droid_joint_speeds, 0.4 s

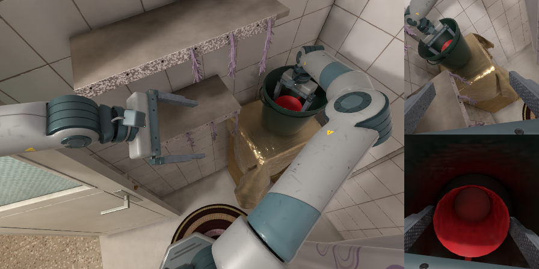R joints -48 112 16 58 -57 73 -127, 492 -793 121, -3 4 -100, 98 19 -2, 128. L joints 134 -2 -101 103 -56 24 -17, 390 -333 423, 1 -74 -67, -89 30 -34, 128. Torso joints 860. Camera 139 -286 824, 49 -12 -86, -41 -91 -10

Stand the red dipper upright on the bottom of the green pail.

[0.36, 0.07, -0.08, -0.04, -0.05, 0.31, 0.01, 0.00, 0.00, 0.00, 0.00, 0.00, 0.00, 0.00, 0.00, 0.00, 0.000]
